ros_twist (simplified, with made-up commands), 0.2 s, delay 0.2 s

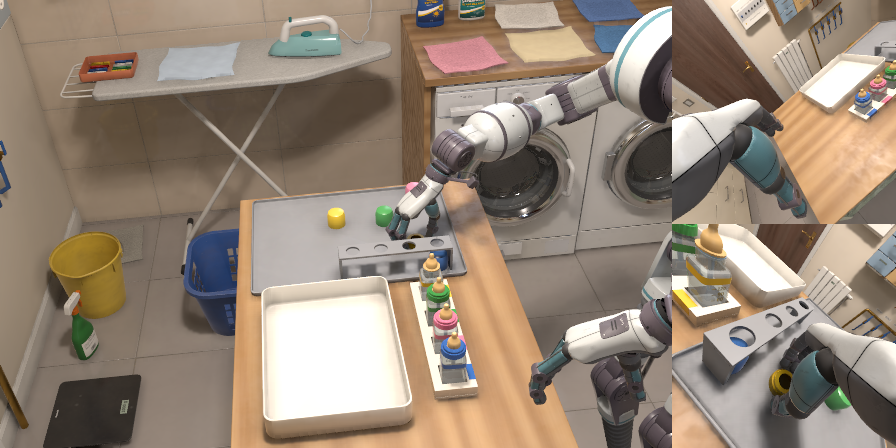R 471 -458 25, -1 -1 -100, 100 1 -1, 54, tips 21 21 153, 30 95 155, 6 95 154. L 599 353 352, 1 0 -100, -87 50 0, 119, tips 21 14 152, 30 -130 154, 6 -130 154. Base. Camera 1194 942 1268, -27 -75 -60, -92 38 -6

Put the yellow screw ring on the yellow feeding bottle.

right_twist: {linear: {x: 0.000, y: 0.000, z: 0.000}, angular: {x: 0.00, y: 0.00, z: 0.00}}
right_gripper: {position: 0.029}
right_thumb: {thumb_x: 0.003, thumb_y: 0.015, thumb_z: -0.006}
right_index: {index_x: -0.005, index_y: 0.001, index_z: -0.004}
right_middle: {middle_x: 0.000, middle_y: 0.020, middle_z: -0.001}
left_twist: {linear: {x: 0.000, y: 0.000, z: 0.000}, angular: {x: 0.00, y: 0.00, z: 0.00}}
left_gripper: {position: 0.119}
left_thumb: {thumb_x: 0.000, thumb_y: 0.000, thumb_z: 0.000}
left_index: {index_x: 0.000, index_y: 0.000, index_z: 0.000}
left_middle: {middle_x: 0.000, middle_y: 0.000, middle_z: 0.000}
cmd_vel: {linear: {x: 0.000, y: 0.000}, angular: {z: 0.00}}
